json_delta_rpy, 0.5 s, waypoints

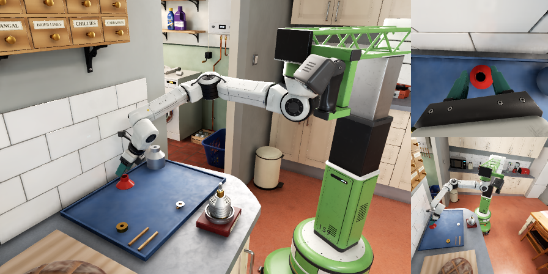R 889 -387 82, 36 -41 -84, -74 -67 0, 50. Base. Camera 1120 692 689, -46 -79 -40, -87 50 1

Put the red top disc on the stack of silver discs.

{"arm": {"position": {"x": -0.1, "y": 2.3, "z": -31.3}, "rotation": {"roll": 0.0, "pitch": -0.1, "yaw": -0.5}}, "base": {"forward": 0.2, "left": 0.1, "turn_left": 0.0}}
